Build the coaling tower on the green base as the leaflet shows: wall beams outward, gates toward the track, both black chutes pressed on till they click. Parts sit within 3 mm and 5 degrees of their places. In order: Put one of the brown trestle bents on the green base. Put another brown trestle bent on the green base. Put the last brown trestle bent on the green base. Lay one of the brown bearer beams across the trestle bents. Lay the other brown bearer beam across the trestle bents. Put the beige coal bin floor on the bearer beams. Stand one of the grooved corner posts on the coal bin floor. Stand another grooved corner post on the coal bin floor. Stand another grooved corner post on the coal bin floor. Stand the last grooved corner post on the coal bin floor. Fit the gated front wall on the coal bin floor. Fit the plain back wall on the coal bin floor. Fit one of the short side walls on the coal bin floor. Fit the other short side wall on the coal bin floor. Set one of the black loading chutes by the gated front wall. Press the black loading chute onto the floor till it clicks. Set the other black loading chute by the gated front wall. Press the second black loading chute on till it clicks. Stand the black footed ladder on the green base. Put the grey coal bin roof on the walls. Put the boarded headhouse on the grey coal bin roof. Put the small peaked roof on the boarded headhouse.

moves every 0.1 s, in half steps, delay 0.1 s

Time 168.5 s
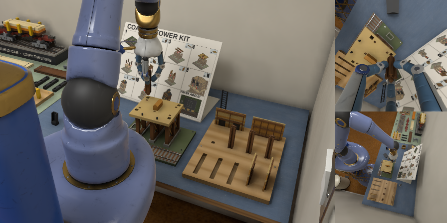C534 R492636502500600499518501598015t500484646i513507647m487507647e479521441

hold
hold
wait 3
R500502500499498498500
R500504500
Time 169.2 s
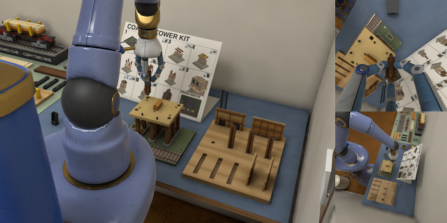C534 R492636502499600500518500598015t500484646i513508646m487507647e479521441

R500508500499498498500
R500508500499496498500
R498508501499496498500
R498506501
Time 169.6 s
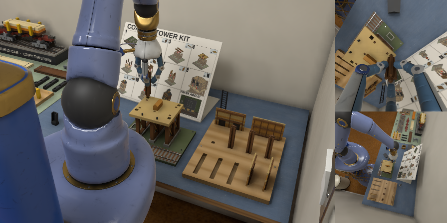C534 R492638502501600499515501599015t500484646i513508646m487507647e479521443

R500506500
R502506499
R501506497
R500506500i491496496
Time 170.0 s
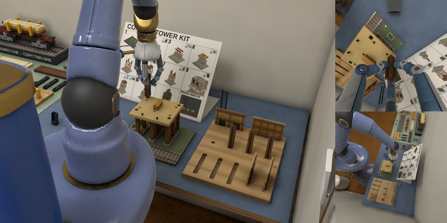C534 R492639502501600499514501599015t500484646i513508646m487507647e479522444

R500508500
R500508500
R500506500
hold
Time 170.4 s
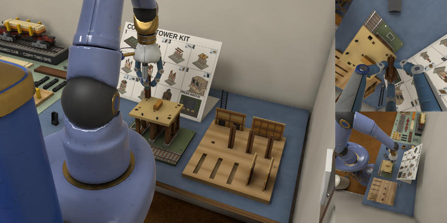C534 R492641502501600499514501599015t500484646i513507646m487507647e479523444

hold
Rt500503499i496498499m505497498
Rt500500501i499500500m501500500
Rt500499500i501501500m499500500
Rt500498500i501501500m499501500
